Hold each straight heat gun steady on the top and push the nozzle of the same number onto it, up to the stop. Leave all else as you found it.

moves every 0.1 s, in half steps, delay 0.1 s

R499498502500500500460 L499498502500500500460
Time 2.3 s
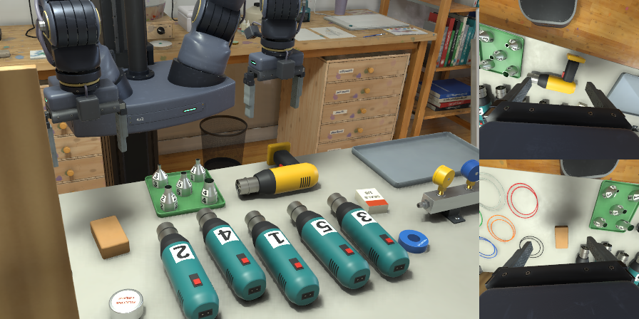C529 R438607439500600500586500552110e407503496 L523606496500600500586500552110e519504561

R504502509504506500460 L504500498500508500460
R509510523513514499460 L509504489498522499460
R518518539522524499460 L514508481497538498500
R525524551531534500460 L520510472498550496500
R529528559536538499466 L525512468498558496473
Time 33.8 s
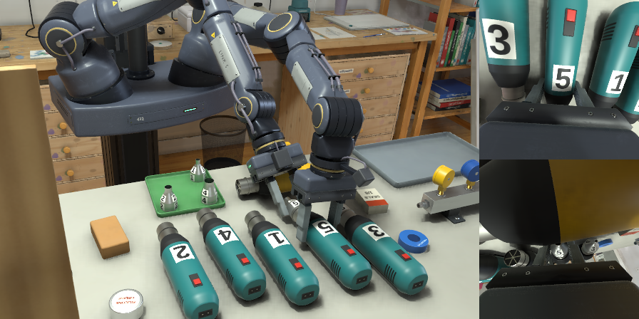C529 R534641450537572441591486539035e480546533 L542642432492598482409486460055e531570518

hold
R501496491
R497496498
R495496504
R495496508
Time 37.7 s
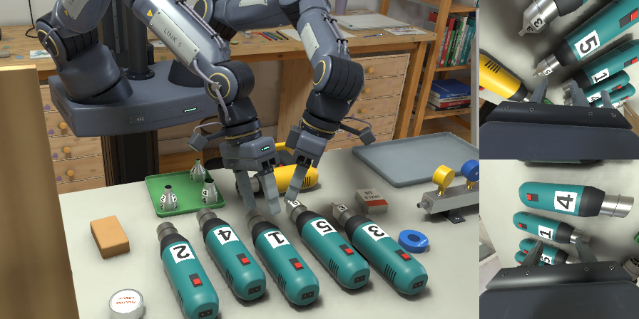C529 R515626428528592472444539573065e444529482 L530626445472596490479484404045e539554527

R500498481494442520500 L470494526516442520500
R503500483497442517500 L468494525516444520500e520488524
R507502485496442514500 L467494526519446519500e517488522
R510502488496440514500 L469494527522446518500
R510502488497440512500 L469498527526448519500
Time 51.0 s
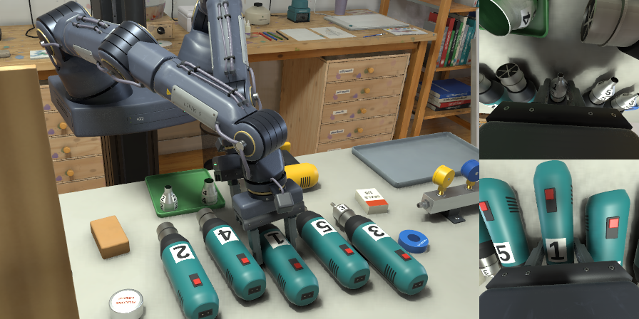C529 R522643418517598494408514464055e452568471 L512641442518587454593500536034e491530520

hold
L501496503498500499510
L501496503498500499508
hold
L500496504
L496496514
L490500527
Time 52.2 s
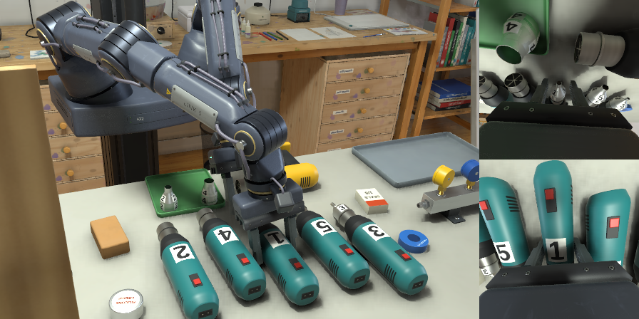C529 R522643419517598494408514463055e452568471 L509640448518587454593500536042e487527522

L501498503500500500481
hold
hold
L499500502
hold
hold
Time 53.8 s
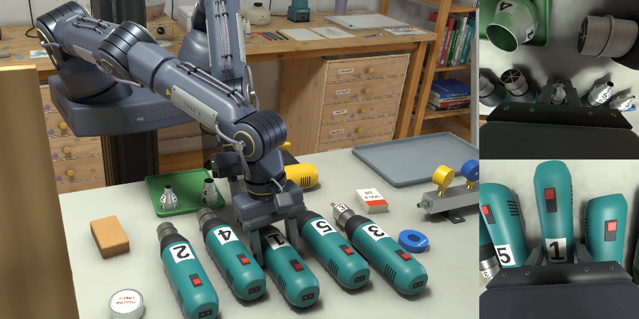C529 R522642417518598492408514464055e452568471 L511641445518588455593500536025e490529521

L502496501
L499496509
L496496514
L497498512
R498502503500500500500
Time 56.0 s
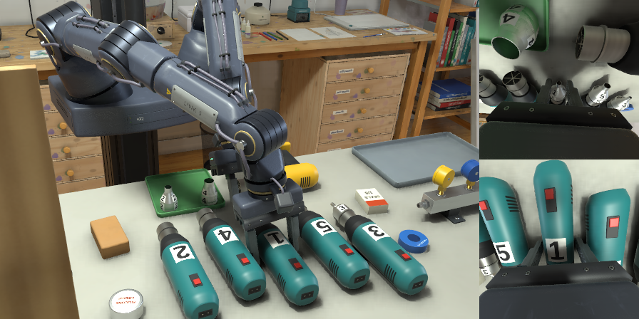C529 R522643419517598494408514464065e452568471 L510640447518587454593500536036e488527521

hold
hold
R497486501 L497488508
R494466501 L495470516
R487442501 L490450524501496503500
R480426502501500503504 L484436533499492509500
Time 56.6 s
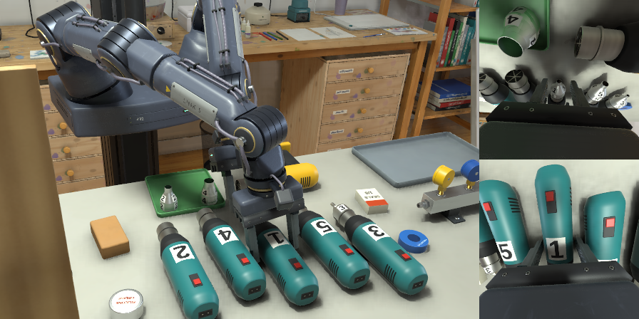C529 R521640418517598494408514464065e452566471 L510638448518587454593500537044e488525523

R453436503504496509500 L483446532500482519500
R418462510507494519500 L483470523501470532500
R404484510507494523500 L482490514502462539500
R418494510506494520500 L484494511501458540500
R444496510505496515500 L483492513499458542500
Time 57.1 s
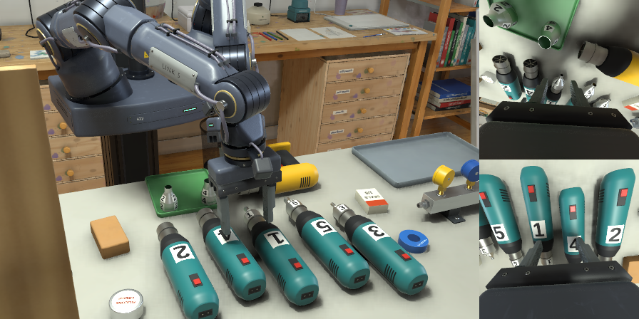C529 R506627419506600498408505461069e443551469 L505627455509590457582518555044e494516532

R474498507 L483492513499460542500
R492500505501498503500 L484494511499460542500
R496500502 L484494511502460542500
L482496510502460542500
L482496510501460540500
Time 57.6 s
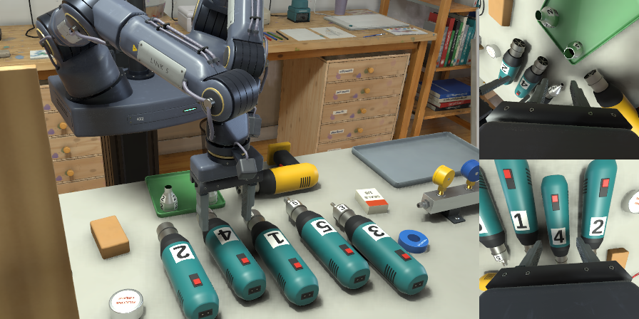C529 R499627420500600500409500459069e440548468 L501626457490590458542542580044e507515535

L484498511499458542500
L485498509499460542500
L485498509501460540500
L483496508501460540500
L483496508501460540500
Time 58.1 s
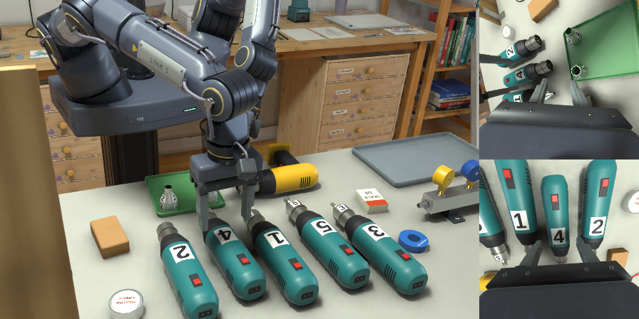C529 R499627420500600500409500459069e440548468 L497625459474583451492548587044e520517539

L486498508499460539500
L486500508499460542500
L487502509499460542500
L485504509499460542500
L486504508501460540500
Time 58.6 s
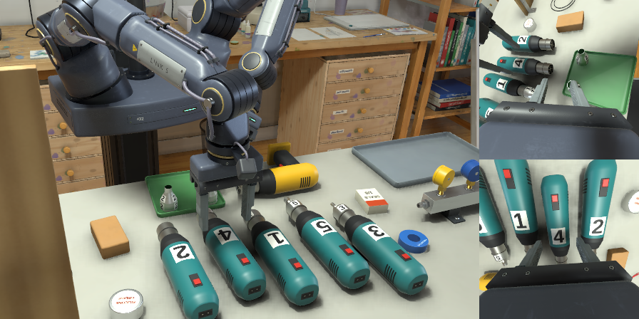C529 R499627420500600500409500459069e440548468 L493626461465572440444535575044e539527545

L489504507501460540500
L489504507499460542500
L489502507498464537500
L490500505498472529500e540590523
L493500503498482518500e520556513
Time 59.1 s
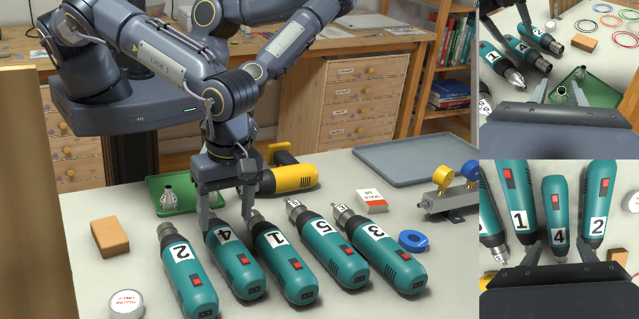C529 R499627420500600500409500459069e440548468 L490627463465559427413508548044e560554553

L496500502499490509500
hold
hold
hold
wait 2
R499514502 L497520501
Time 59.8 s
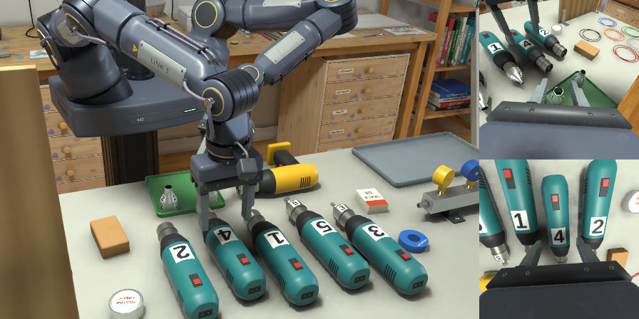C529 R499627420500600500409500459069e440548468 L489627463467556424409500540044e563562554

R499530502 L497542501
R497542501 L499554502
R497542501 L499550502
R499540502 L496534502
R499538502 L495518504
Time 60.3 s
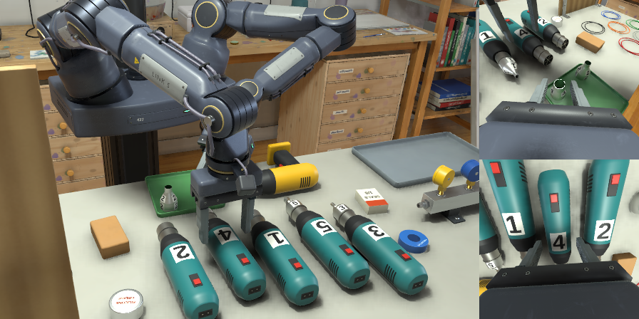C529 R499635420500600500409500459069e440552467 L489637463466556424409500541044e564574554

R499530502 L496512502
R499522502 L499512502
R499512502 L500508500
R499506502500500500471 L499504502500500500475
hold
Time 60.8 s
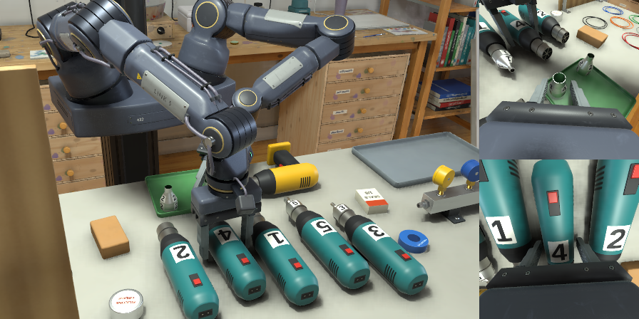C529 R499642420500600500409500459069e441556466 L489641463467556424409500541044e564578554

hold
hold
hold
hold
L499494502
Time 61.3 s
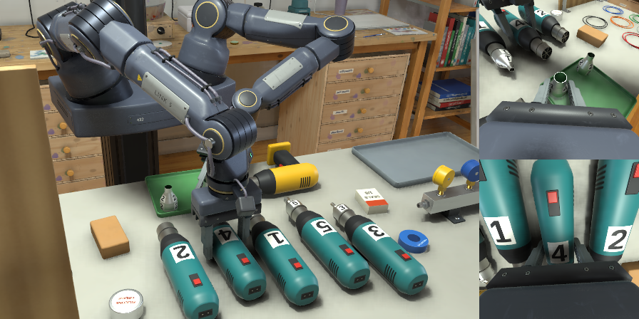C529 R499643420499600500409500459054e442557466 L489642463466556424409500541034e564579554

R496500502 L499476502
R496502502 L497452501
L498426499499504494500
L498416499500510486500
L502440497496518469500
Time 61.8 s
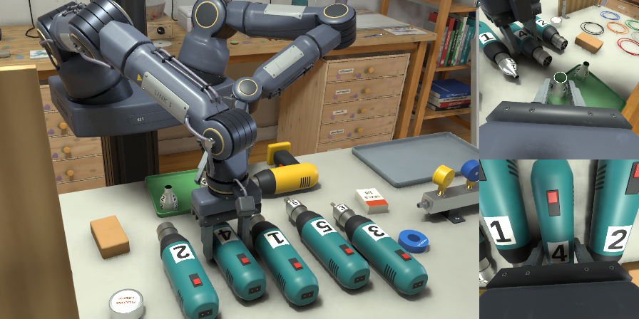C529 R499643420500600500409500459054e442557466 L489633463466556424409502541034e563568553

L500478496494526456500
R499502502 L502498494493530451500
L504502493493532448500
L506504494493532448500
L506504494493532448500
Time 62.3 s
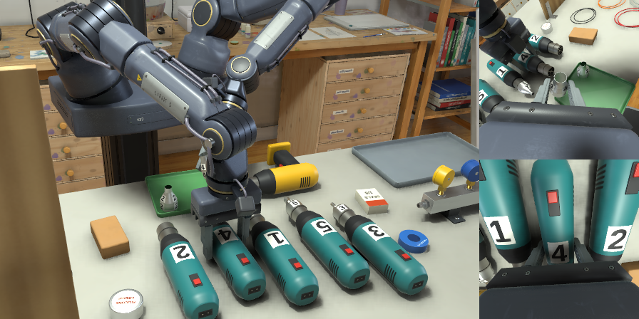C529 R499643420499600500409500459054e442557466 L490625462472564428428536560034e552542547

L503504495494532446500
L503502495495532447500
L503502495498534451500
L503504495501536453500
L503504495502536452500
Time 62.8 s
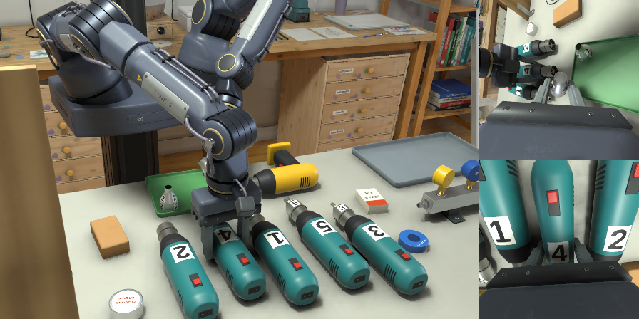C529 R499643420499600500409500459054e442557466 L491627460483571431474564572034e535527541

L504502493500538451500
L505504496502536452500
L505504496502538452500
L506502494502538452500
L506504494504538453500
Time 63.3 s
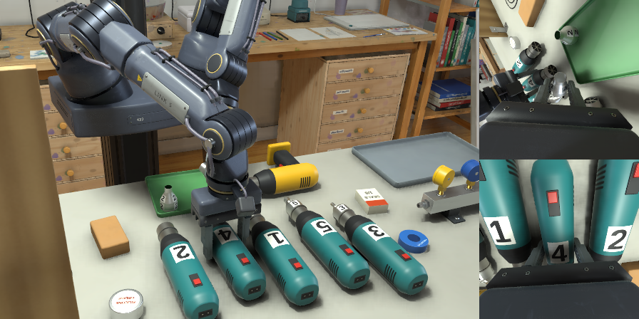C529 R499643420499600500409500459054e442557467 L492628458492577436529563572034e514518536

L503504495507540455500
L505504496509540456500
L505502496509540456500
L505502496511540457500
L505502496511540457500
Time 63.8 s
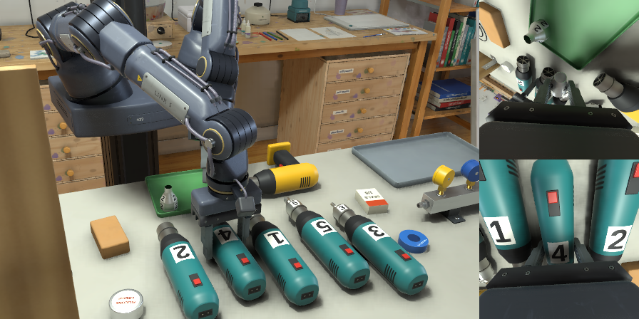C529 R499643420499600500409500459054e442557467 L494629456503581442575536555034e492515532

L505502496509538459500
L504502498508532465500
L504502498505524473500
L503500499503514483500
L500500500502506494500
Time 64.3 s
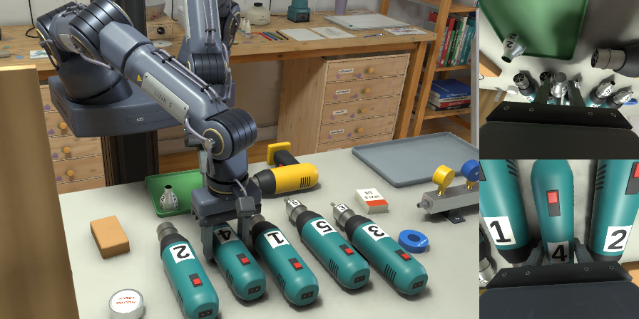C529 R499643420499600500409500459054e442557467 L495630455514583446596503529034e476518531

hold
hold
hold
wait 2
L489512495
L477526488
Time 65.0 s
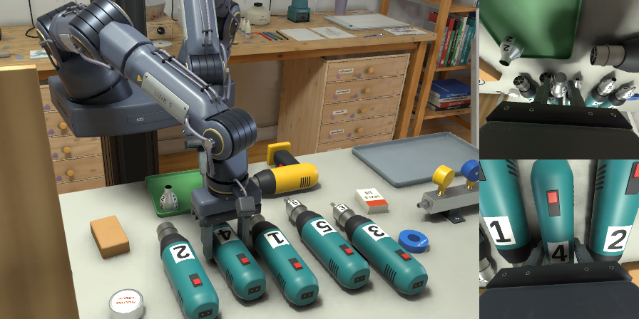C529 R499643420499600501409500459054e442557467 L495630454514583446597500526034e475518531

L468534483
L468536483
L477532483
L491524487
R499502502 L499512490
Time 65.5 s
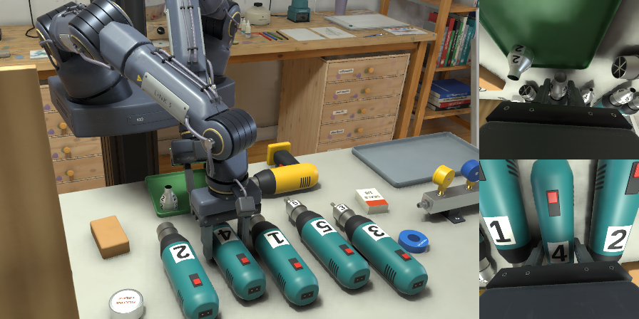C529 R499643420499600501409500459054e442557467 L488639450515583446597500526034e468526526

L502502489
L500498493
L496498495
L493498496500498500500
L495498497500496500500
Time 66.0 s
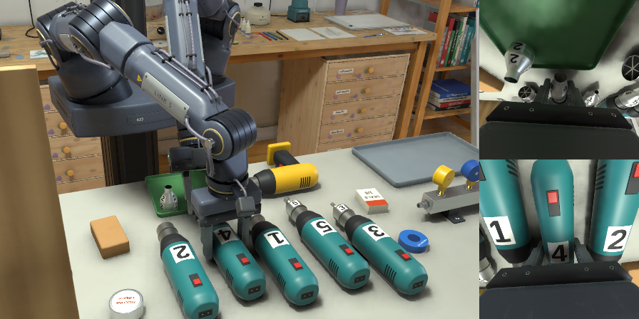C529 R499643420499600501409500459054e442557467 L488640447514583446597500526034e468528524

L497498498498488499500
L498498496498480499500
L500498496500478500500
L502496497500484500500
L503496495
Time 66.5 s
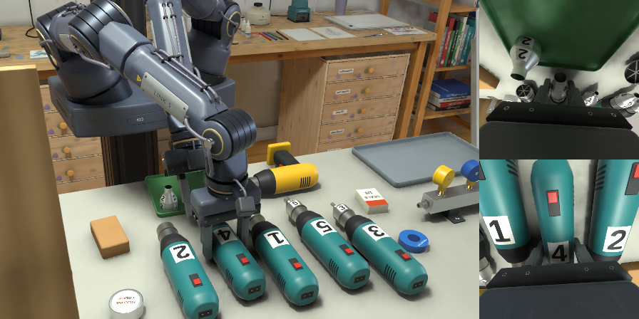C529 R499643420499600501409500458054e442557466 L487641446522583449592500538034e457533525

L507496493
hold
hold
hold
L503498495
L504498493
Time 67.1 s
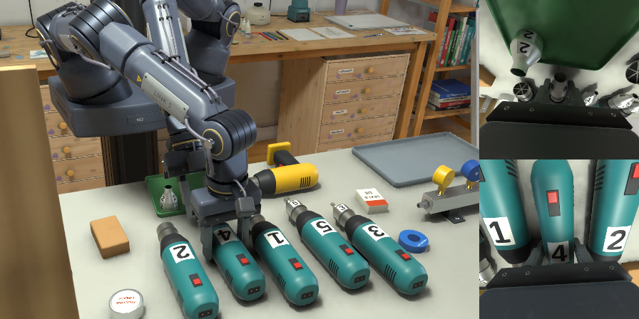C529 R499643420499600501409500459054e442557467 L488641445523583450591500541034e455534525

L506498490
L507498488
L509496486
L511496483
L511496483
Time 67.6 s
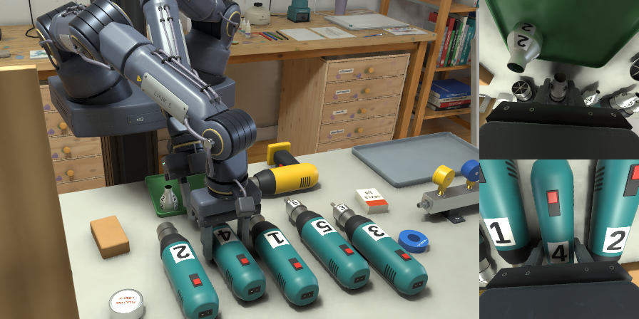C529 R499643420500600500409500459054e442557466 L488641443523584450591500541034e456535524

L511494483
L511494483
hold
L508494491
L505494496
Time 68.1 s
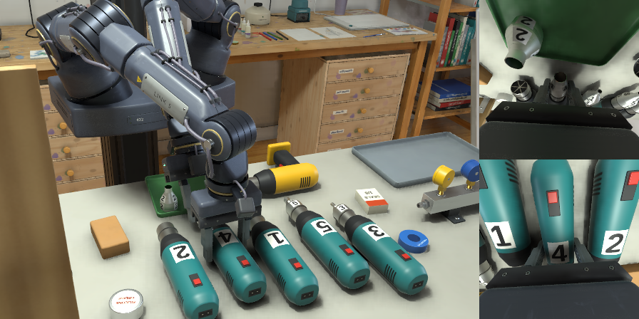C529 R499643418500600499409500459054e442558466 L489641442523584451591500541034e457536523

L502494504
L500496507
hold
hold
hold
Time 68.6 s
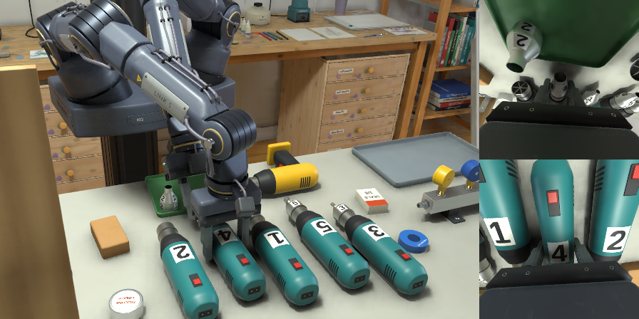C529 R499643420499600500409500459054e442557466 L489641443523583450591500541034e456535524

L501496503498500499510
L500496504498500499508
hold
L500498504
L494498517
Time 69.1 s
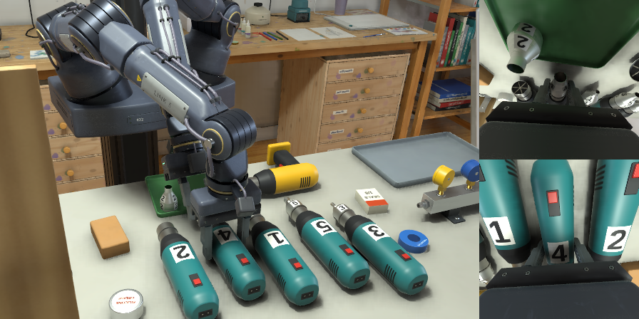C529 R499643420499600500409500459054e442557466 L488641443523583449591500541040e455535524

L488498530
L484498537
L485498535
L491500522
L496500510
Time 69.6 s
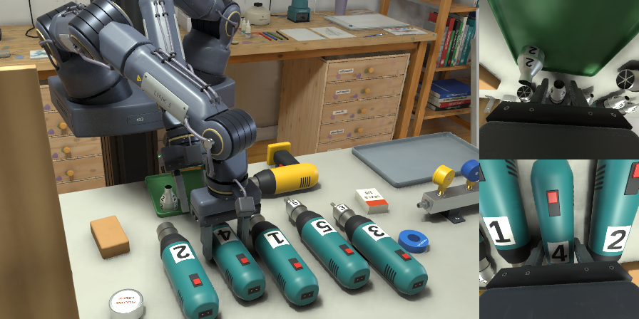C529 R499643420499600500409500459054e442557467 L485640450523583449591500541042e453532528

hold
L501498503500500500481
hold
hold
hold
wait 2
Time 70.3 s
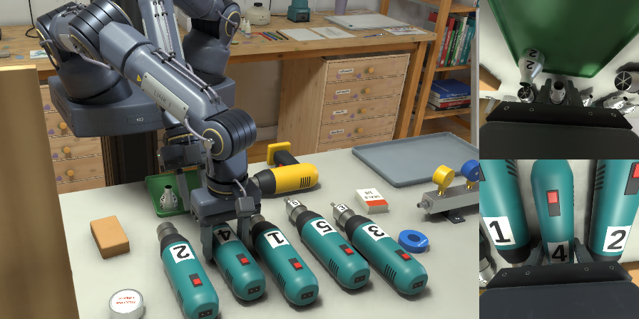C529 R499643420499600500409500459054e442557467 L485640451523583449591500541024e452532528

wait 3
L502498497
L504498493
L506498490
L509498486
L510498480
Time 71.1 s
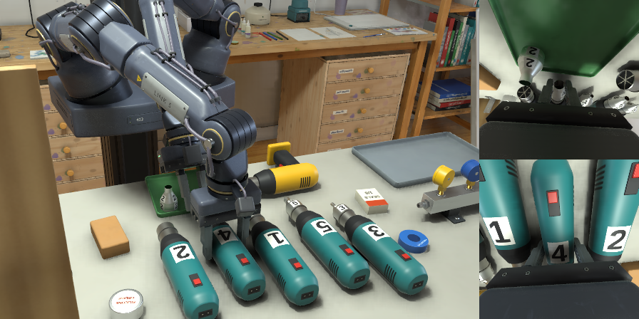C529 R499643420499600500409500459054e442557467 L485640450523583450591500541024e453532527

L511496479
L511494479
L512494481496500500500
L507496493
L502496501
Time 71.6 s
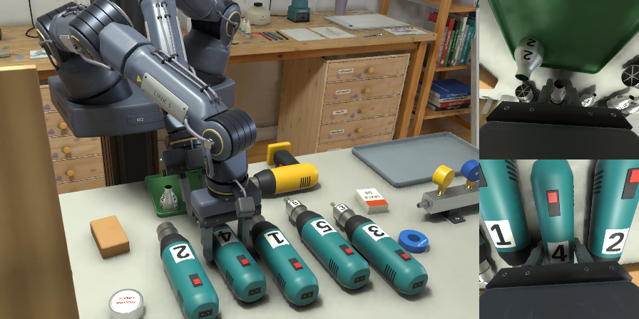C529 R499643419500600499409500459054e442557467 L487641447523584451591500541025e455533526

L498496511
L495498516
hold
L497500508
hold
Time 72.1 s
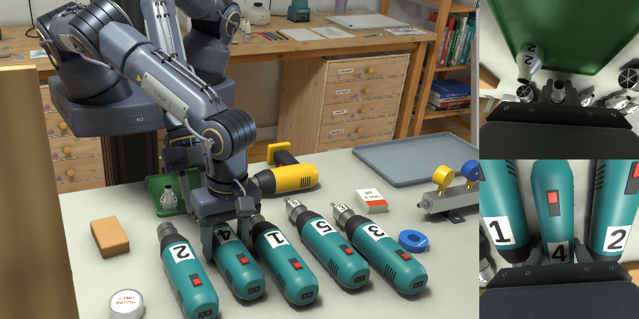C529 R499643420499600500409500459054e442557466 L486640449523583449591500541024e454532527

hold
L501498503
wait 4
R501498503
R501498503500500500500
hold
hold
hold
R499498502500500500512 L501498503500500500521
hold
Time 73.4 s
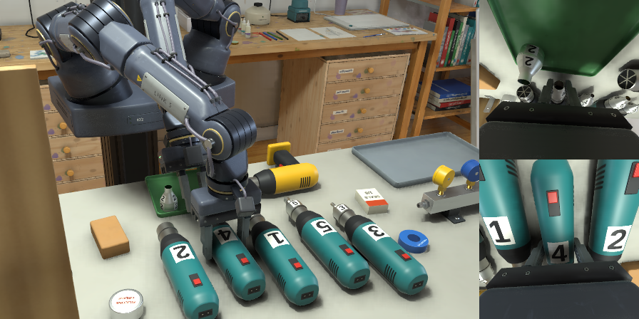C529 R499643420499600501409500459054e442557467 L486641449523583449591500541024e453532527

hold
hold
R501498503
hold
R501494503 L498494503
R501478503 L495478511
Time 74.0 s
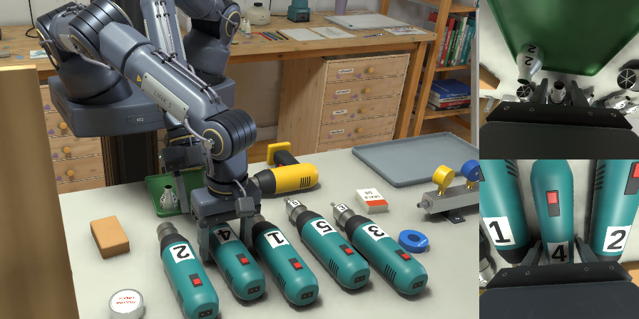C529 R499643420499600501409500459066e442557467 L486640449523583449591500541044e453532527

R501458503 L491458522501498503500
R498438503 L485442531505496508500
R490432496501500498503 L483442532508490517500
R470444481502502494500 L483464523517480530500
R446466466504502490500 L485492512524474541500
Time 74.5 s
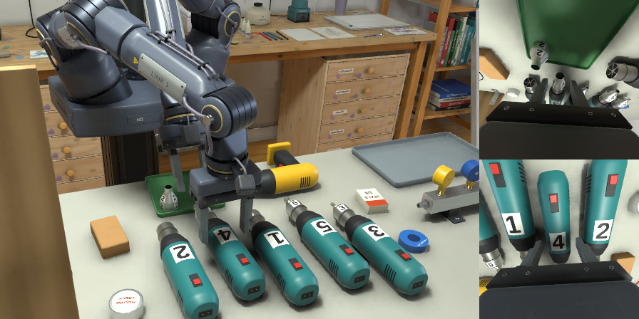C529 R498631420500600501409500459066e440551467 L483630454520586452589504545044e454523534

R433484456506502487500 L484504507526472545500
R433494456506504487500 L484504507525472547500
R442496464505504489500 L483502508525472547500
R457498475504502493500 L484500507525472547500
R477498488502500497500 L484498507525472547500
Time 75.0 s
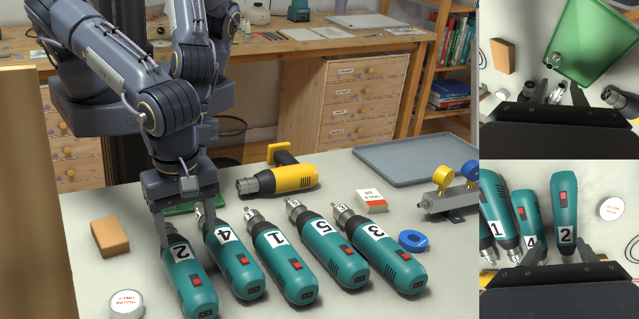C529 R483627409510599505408511462069e425548462 L479630457492597475569523568044e470521529

R492498497 L484498507525472547500
L484498507525472547500
L482498505525472547500
L483496504525472547500e552536474
L483494504524472544500e550536477
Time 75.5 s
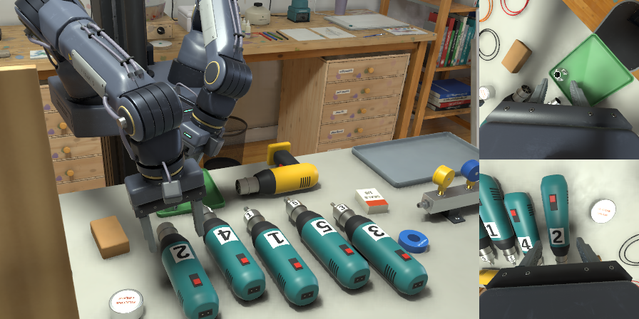C529 R479627407512599506409513462069e423548461 L474629458456589491537527589044e487527522

L483494504525472547500e555538480
L485494502525472547500
L486492500525472547500
L486490500523474543500
L490492501520478536500
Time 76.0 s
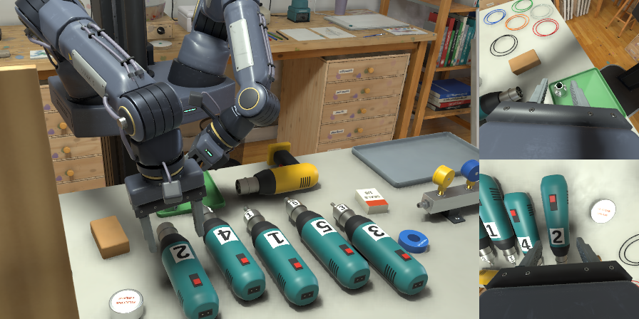C529 R479627407512599506409513462069e423548461 L470628458425566495504512599044e500536517

L493494500513484527500
L496496502508490514500
L498498503
hold
hold
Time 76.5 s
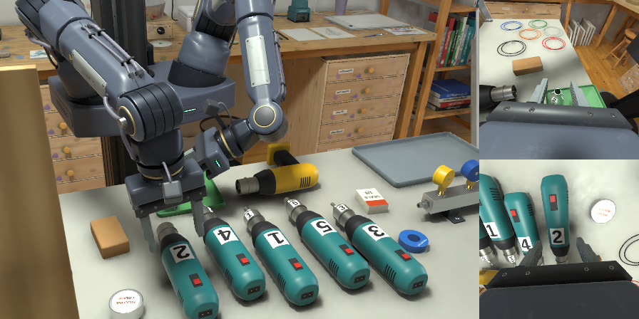C529 R480627407512599506409513462069e423548461 L468627457414550491489500599044e507540516

hold
L501498503499500502500
hold
L501498503500500500500
hold
hold
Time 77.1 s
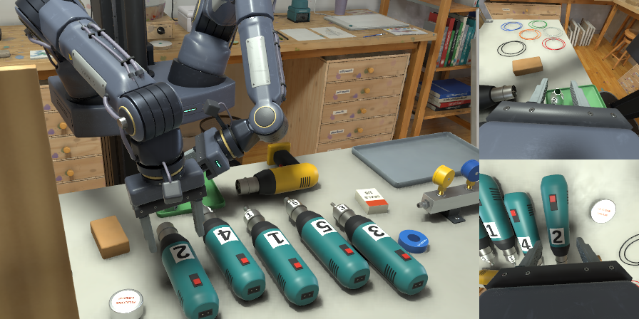C529 R480627407512599506409513462069e423548461 L468627457414550491489500599044e507541516

hold
hold
R501498503
L499500502
hold
R501498503
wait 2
R501508503 L501512503
R502524504 L502534501
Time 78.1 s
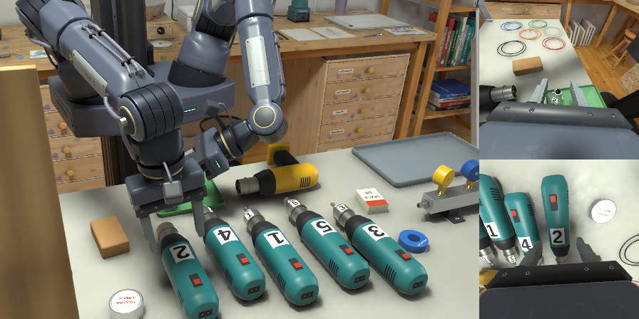C529 R480627407512599506409513462069e423548461 L468627457414550491489500599044e507541516

R504538505 L502550501
R506544506 L499554502
R506542506 L498540511
R505536503 L498520522
R504532505 L499510521
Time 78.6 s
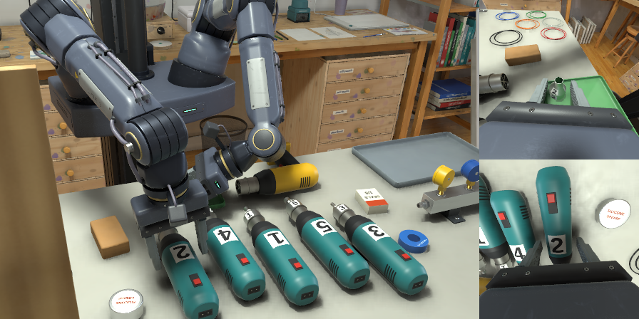C529 R481637408512599506409513462069e424553460 L468639458414550491489500599045e508549513

R502524504 L500512507
R502516504 L500512500
R501508503500500500471 L500506500500500500475
hold
hold
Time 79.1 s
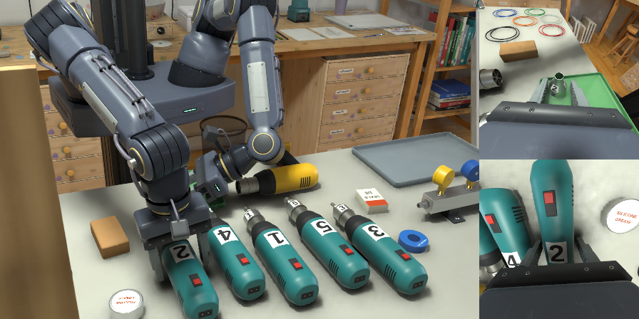C529 R482643408512599506408513462069e425557460 L468641460414550491489500599044e509550513

hold
hold
hold
hold
R501498503 L499482502e492490502
R501500503 L499458502e490472508
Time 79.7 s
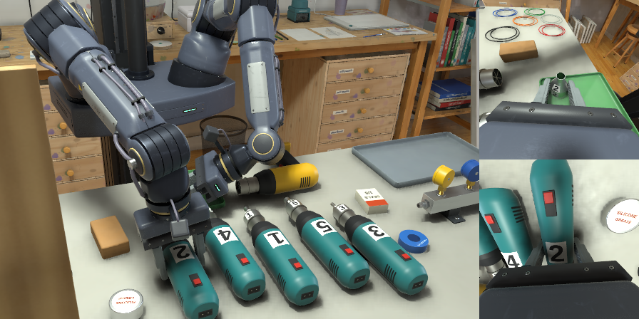C529 R482643408512599506409513462055e425557460 L468641460414550491489500599034e509550513

L499432502498502496500e488450516
L503416499494508491500e483438523
L505436496487518480500
L508472491478526467500
L510498488471532460500
